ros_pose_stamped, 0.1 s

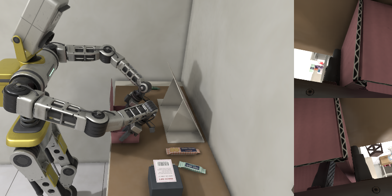R 427 -104 44, -61 0 -79, 1 -100 -1, 27. L 428 112 32, -59 0 -81, -1 -100 0, 9. Base. Camera 432 -978 808, 10 85 -52, 99 -9 6
right_pose: {position: {x: 0.4268, y: -0.1045, z: 0.0442}, orientation: {x: -0.946, y: -0.005, z: 0.325, w: 0.002}}
right_gripper: {position: 0.0272}
left_pose: {position: {x: 0.4277, y: 0.1122, z: 0.0325}, orientation: {x: 0.950, y: -0.004, z: -0.311, w: 0.000}}
left_gripper: {position: 0.0095}
base: {forward: 0.0000, left: 0.0000, turn_left: 0.000}

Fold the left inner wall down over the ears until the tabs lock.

right_pose: {position: {x: 0.4276, y: -0.1104, z: 0.0412}, orientation: {x: -0.946, y: -0.003, z: 0.324, w: -0.003}}
right_gripper: {position: 0.0092}
left_pose: {position: {x: 0.4257, y: 0.1126, z: 0.0279}, orientation: {x: 0.946, y: -0.001, z: -0.325, w: 0.000}}
left_gripper: {position: 0.0084}
base: {forward: 0.0001, left: -0.0001, turn_left: -0.001}
